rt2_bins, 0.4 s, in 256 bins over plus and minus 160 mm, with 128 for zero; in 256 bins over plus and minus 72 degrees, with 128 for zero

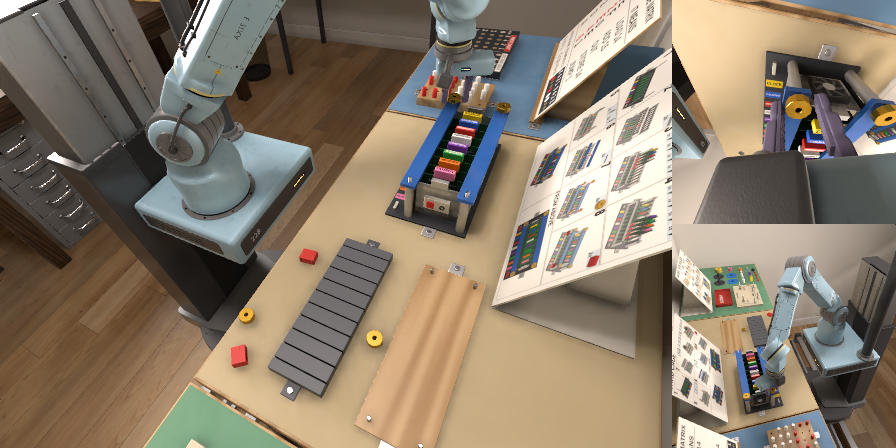R 465 337 112, 0 0 -100, 93 36 0, 31. Base. Camera 632 -383 567, -37 53 -76, 88 46 -11

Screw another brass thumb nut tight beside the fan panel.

0 134 121 128 128 127 210 146 128 128 128
